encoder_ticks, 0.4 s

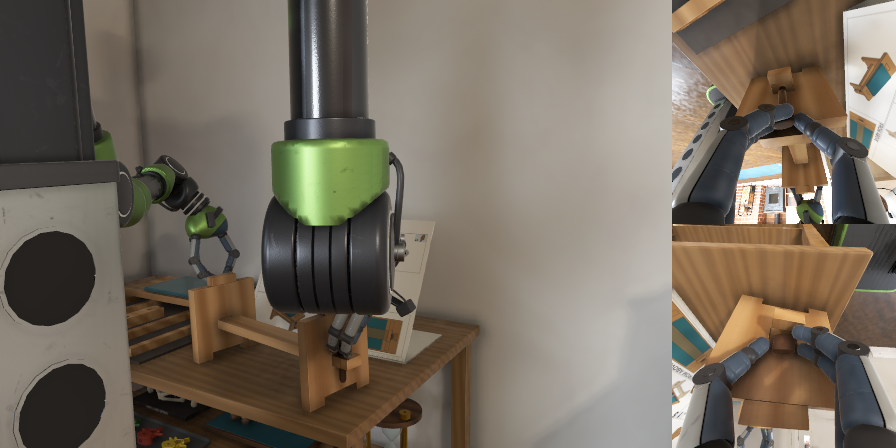R joints -24 -10 99 5 -39 -156, 449 2 842, 5 39 -92, -99 -10 -10, 28, tips 0 -25 145, 12 17 145, -12 22 146. L joints 32 14 83 44 -87 129, 522 372 900, -11 -29 -95, 89 -46 4, 10, tips 0 19 145, 12 1 143, -12 -17 147. Torso joints 717. Base. Camera -325 -483 1169, 83 54 -14, 54 -84 -2
1773,1934,3178,2102,1601,268,28,0,-25,145,12,17,145,-12,22,146,2408,2209,2996,2551,1056,3514,10,0,19,145,12,1,143,-12,-17,147,717,0,0,2048

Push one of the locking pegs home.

1778,1932,3179,2110,1602,259,48,0,-35,146,12,33,147,-12,26,146,2408,2209,2995,2551,1056,3514,0,0,13,144,12,2,142,-12,-8,144,717,0,0,2048
